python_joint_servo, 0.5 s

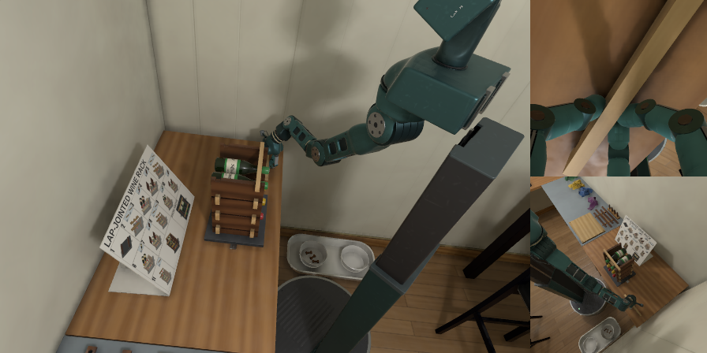R joints 23 31 51 40 -70 102, 555 -133 22, 0 1 -100, -71 -70 -1, 6, tips 0 -21 153, 6 4 147, -6 3 148. Torso joints 782. Base. Camera -127 710 1026, 45 -55 -71, -70 -71 10
arm.servo_j([0.409, 0.547, 0.886, 0.694, -1.222, 1.780])
arm.gripper.move(0.006)
arm.move_thumb(0.000, -0.021, 0.153)
arm.move_index(0.006, 0.004, 0.147)
arm.move_middle(-0.006, 0.003, 0.148)
torso.move(0.782)
base.move(0.000, 0.000, 0.000)

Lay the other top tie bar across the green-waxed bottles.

arm.servo_j([0.411, 0.528, 0.992, 0.676, -1.291, 1.835])
arm.gripper.move(0.019)
arm.move_thumb(0.000, 0.017, 0.127)
arm.move_index(-0.010, -0.015, 0.131)
arm.move_middle(0.013, -0.018, 0.128)
